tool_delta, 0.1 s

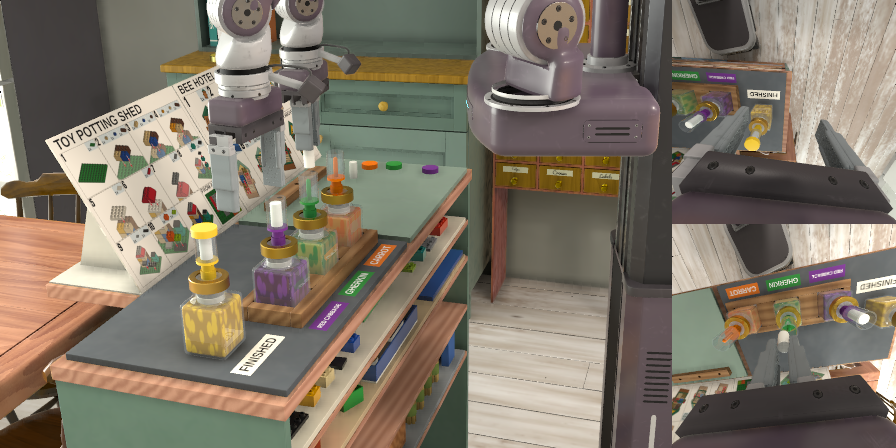R -64 420 1480, 1 100 2, -36 2 -93, 17. L -123 380 1127, -1 100 0, -48 0 -88, 94. Base. Camera 1534, -2 36 93, 100 4 0

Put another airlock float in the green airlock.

R500511509499500500494 L500500500 B500500500
